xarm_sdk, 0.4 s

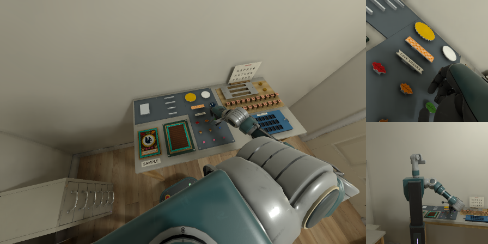R 362 -378 22, 5 0 -100, 99 -17 5, 15, tips 17 26 106, 17 69 108, 6 43 74, -10 40 65, -22 39 59. Base. Head -28 60. Camera 109 -36 667, 44 -23 -87, -46 -89 0
arm.set_servo_cartesian([362.4, -377.9, 21.5, 177.2, -0.3, 80.5])
arm.set_gripper_position(136)
arm.move_thumb(17.1, 25.6, 106.1)
arm.move_index(17.0, 68.5, 108.1)
arm.move_middle(6.4, 43.3, 74.2)
arm.move_ring(-10.1, 39.8, 65.4)
arm.move_little(-21.7, 39.2, 59.2)
base.move(0.0, 0.0, 0.0)
head.move(-27.6, 60.5)

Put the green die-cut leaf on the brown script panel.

arm.set_servo_cartesian([363.5, -397.4, 6.7, 176.7, -0.2, 75.5])
arm.set_gripper_position(135)
arm.move_thumb(17.1, 25.4, 106.5)
arm.move_index(16.8, 68.3, 107.9)
arm.move_middle(6.4, 43.3, 74.3)
arm.move_ring(-10.2, 39.7, 65.2)
arm.move_little(-21.0, 39.2, 59.2)
base.move(0.0, -0.1, 0.0)
